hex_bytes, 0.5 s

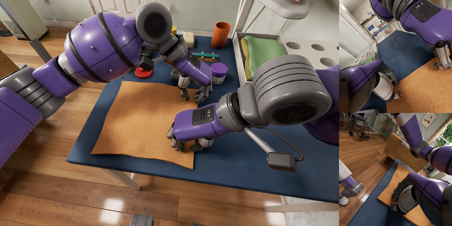R 44 338 130, 1 100 0, -99 1 16, 10, tips 15 35 123, 21 60 125, 4 61 125, -12 57 122. L 68 338 282, 0 100 0, -99 0 15, 15, tips 15 -32 124, 21 -62 125, 4 -62 125, -13 -62 122. Base. Head 8 56. Camera 355, 0 83 56, 100 0 0

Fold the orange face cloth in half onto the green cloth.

7FE80B7B27FF7FF7F2E827FF7C281880980C8058008008008007F480080680B7AE8038177FCD2F8008008007F480A7FD800800800800800800800800800800800
